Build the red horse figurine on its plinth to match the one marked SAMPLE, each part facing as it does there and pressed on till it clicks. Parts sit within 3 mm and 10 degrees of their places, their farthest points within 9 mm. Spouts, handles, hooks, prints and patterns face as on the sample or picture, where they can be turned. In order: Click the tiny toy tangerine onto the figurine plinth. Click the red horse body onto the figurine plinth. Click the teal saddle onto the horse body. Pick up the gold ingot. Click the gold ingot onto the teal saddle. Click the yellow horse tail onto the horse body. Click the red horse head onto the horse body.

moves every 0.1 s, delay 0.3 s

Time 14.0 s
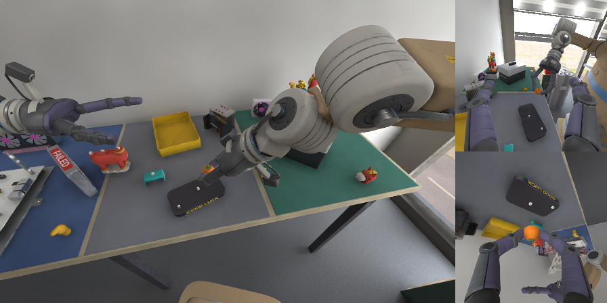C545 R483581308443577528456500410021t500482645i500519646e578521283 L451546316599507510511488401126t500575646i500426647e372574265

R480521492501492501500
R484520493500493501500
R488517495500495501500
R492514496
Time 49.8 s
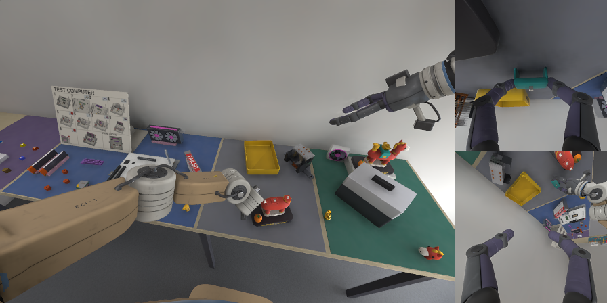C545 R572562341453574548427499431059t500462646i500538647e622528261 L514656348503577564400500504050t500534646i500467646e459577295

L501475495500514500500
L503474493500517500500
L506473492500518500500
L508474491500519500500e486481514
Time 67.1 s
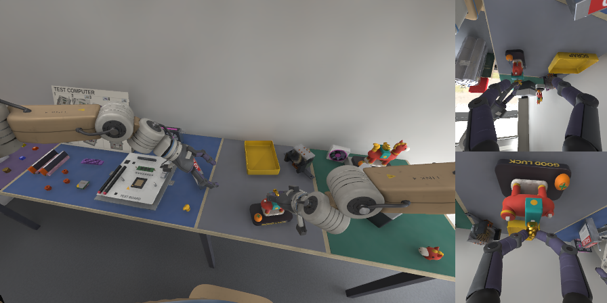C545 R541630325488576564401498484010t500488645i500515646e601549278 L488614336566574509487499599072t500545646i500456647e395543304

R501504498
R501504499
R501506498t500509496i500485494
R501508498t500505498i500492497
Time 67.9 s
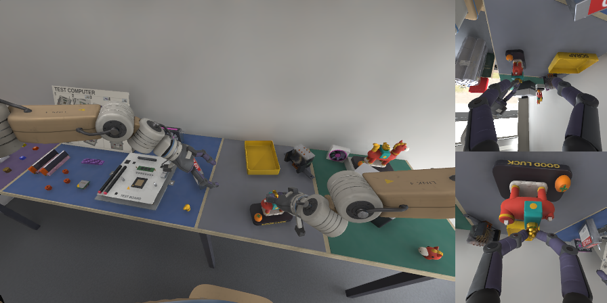C545 R542632326488575566401497485011t500488645i500516645e601551278 L488614337566574509487499599072t500545646i500456647e395543305

hold
hold
R501506497 L501498499
R501502497
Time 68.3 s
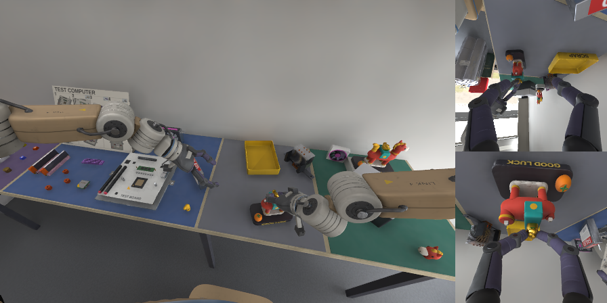C545 R542632327488574566401497485012t500488645i500516645e602551278 L488614337566574509487499599072t500545646i500456647e396543305

R501500498
R501498498
R500496498
R500495498
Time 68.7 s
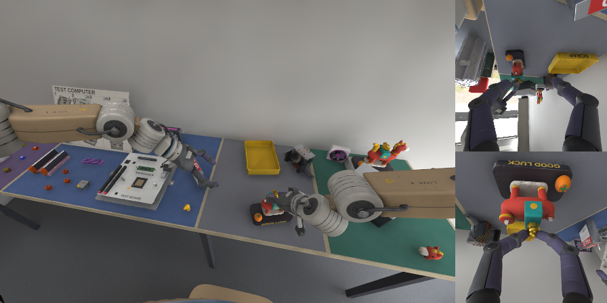C545 R542631326488575565401497484012t500488645i500517646e601551277 L488614337566574509487499599072t500545646i500456647e395543305

R500495498
Rt500505498
hold
hold
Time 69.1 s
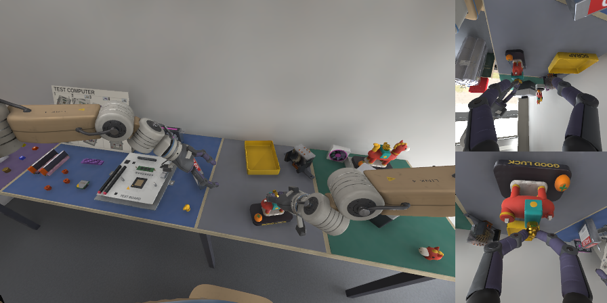C545 R541630325488575564401498484011t500488646i500516646e601550277 L488613336566574509487499599072t500545646i500456647e395543304

R500496499
R500494499
R500494499
R501495499
R501496499
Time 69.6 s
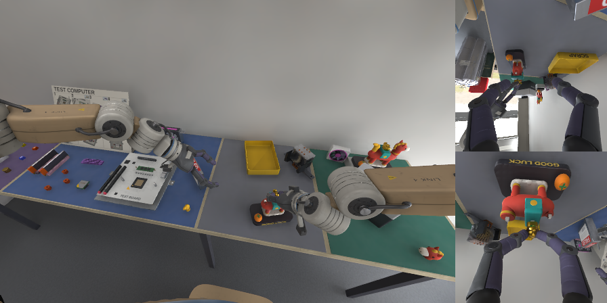C545 R541629325488575564401498484011t500488646i500516646e601549278 L488613336566574509487499599072t500545646i500456647e395543304

R500497499
hold
hold
hold
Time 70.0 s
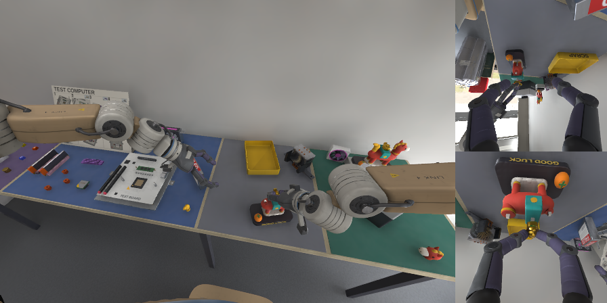C545 R541628326488575564401497484011t500488646i500516646e601549278 L488613336566574509487499599072t500545646i500456647e395543304

R501500498501502502500
R500501498502504503500
R500502498502503502500
R500502499
R500502499
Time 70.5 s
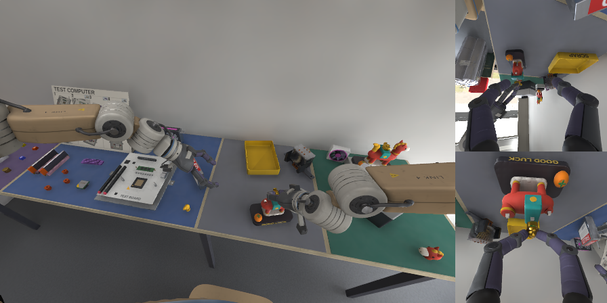C545 R542628325488575565401496486011t500488646i500516646e602550277 L488614336566574509487499599072t500545646i500456647e395543304

R500502499
R500502498
R500502498
R501503499
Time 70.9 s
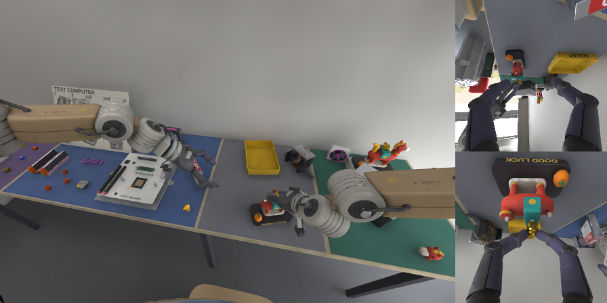C545 R541630326488574567401495488011t500488646i500516646e601551277 L488614336566574509487499599072t500545646i500456647e395543304

R501505499
R500506499
R500507499e496502501
R500509499
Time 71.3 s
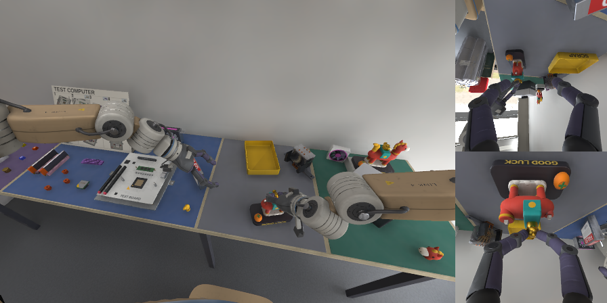C545 R541631326488574567401495488011t500488645i500516646e602552277 L488613336566574509487499599072t500545646i500456647e395543304

R500510499
hold
hold
hold
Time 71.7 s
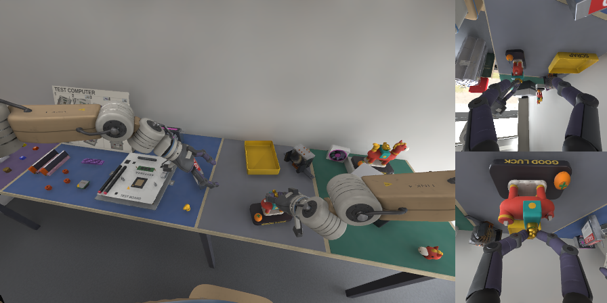C545 R541632327488573568401495488011t500488645i500516645e601552278 L488613337566574509487499599072t500545646i500456647e395543305

R501509496
hold
R501509495
hold
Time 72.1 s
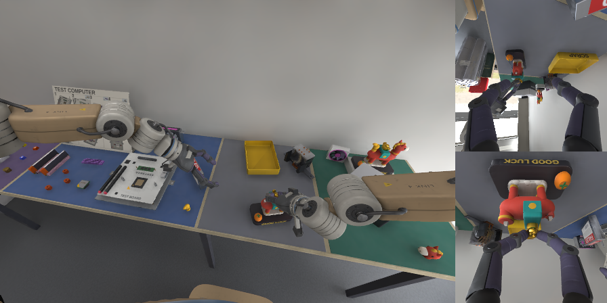C545 R541632327488573568401495488011t500488645i500516645e602552278 L488614337566574509487499599072t500545646i500456647e395543305

hold
R500505496501500500500
R500502497503500500500
R500504497
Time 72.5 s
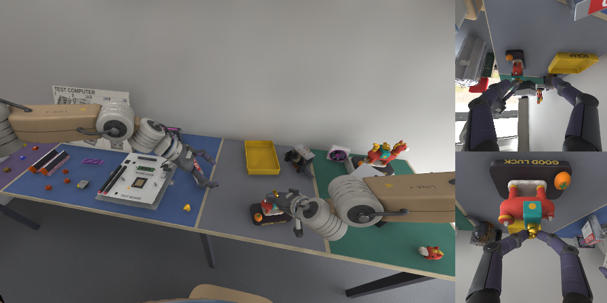C545 R542632326488573568401495488011t500488645i500516645e602552277 L488614337566574509487499599072t500545646i500456647e395543305

R500506497
R500508497
R501510497499499500500
R501511497
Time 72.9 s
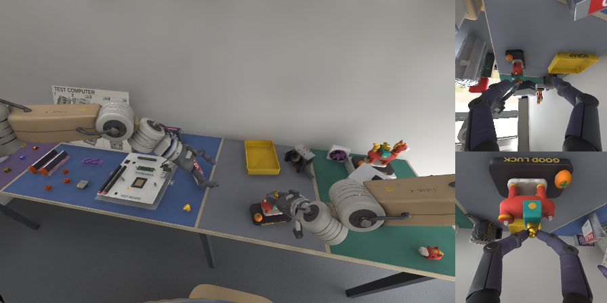C545 R541632326488570570401495488011t500488645i500516646e602553277 L488613336566574509487499599072t500545646i500456647e395543305

R500512497
R500513497
hold
hold
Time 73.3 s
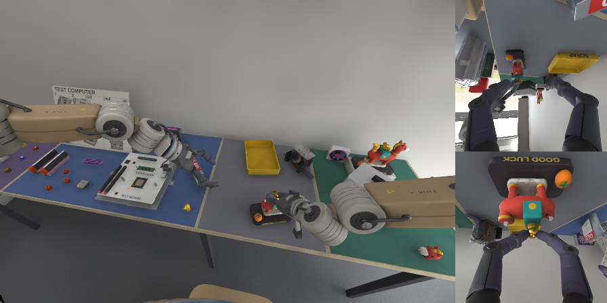C545 R542632327487569571401494488011t500488645i500516645e603553277 L488613337566574509487499599072t500545646i500456647e395543305

R500511496
R501511494
R501511493
R501510492
R501510492
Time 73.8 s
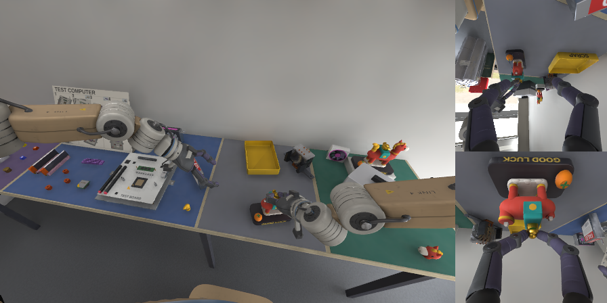C545 R542632326487569571401494488012t500488644i500517645e603553277 L488614337566574509487499599072t500545646i500456647e396543305

R501510491
hold
hold
R500506494
